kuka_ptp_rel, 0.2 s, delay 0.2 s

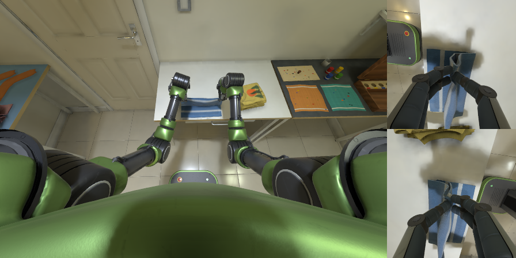R joints -3 18 96 8 -74 169, 634 -182 897, 0 0 -100, -97 -24 0, 0, tips 0 -10 145, 12 7 147, -12 5 147. L joints -19 21 91 -13 -74 -161, 628 61 896, 0 0 -100, 100 2 0, 0, tips 0 11 145, 12 -5 146, -12 -7 146. Torso joints 619. Base. Head 0 66. Camera 94 -1 1602, 40 0 -91, 0 -100 0

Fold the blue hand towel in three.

R: PTP_REL {A1 0.01, A2 -0.13, A3 0.15, A4 0.01, A5 -0.02, A6 -0.01}
